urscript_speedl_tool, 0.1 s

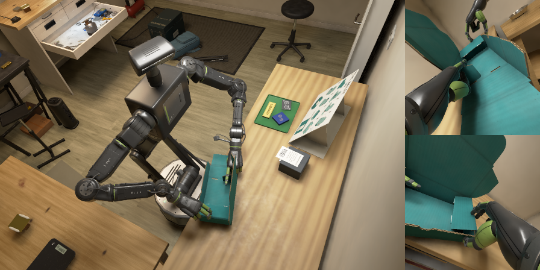R -134 1205 484, 27 96 -7, 85 -27 -46, 61, tips 15 15 125, 25 91 123, 4 91 125, -10 41 66, -21 39 59. L 12 1279 702, -7 92 -38, 12 39 91, 0, tips 20 -88 79, 33 -145 95, 6 -40 64, -10 -38 58, -22 -38 54. Base. Camera 2138, -8 79 60, 99 11 0

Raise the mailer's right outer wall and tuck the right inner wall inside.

speedl(in_tool([0.000, 0.000, 0.000, 0.00, 0.00, 0.00]), a=5) # right
rq_move(101) # right
set_thumb([0.005, 0.015, 0.005]) # right
set_index([0.000, 0.000, 0.000]) # right
set_middle([0.009, 0.010, 0.001]) # right
set_ring([0.000, 0.000, 0.000]) # right
set_little([0.000, 0.000, 0.000]) # right
speedl(in_tool([0.000, 0.000, 0.000, 0.00, 0.00, 0.00]), a=5) # left
rq_move(255) # left
set_thumb([0.000, 0.000, 0.000]) # left
set_index([-0.039, -0.033, -0.030]) # left
set_middle([0.000, 0.000, 0.000]) # left
set_ring([0.000, 0.000, 0.000]) # left
set_little([0.000, 0.000, 0.000]) # left
set_base([0.000, 0.000, 0.00])
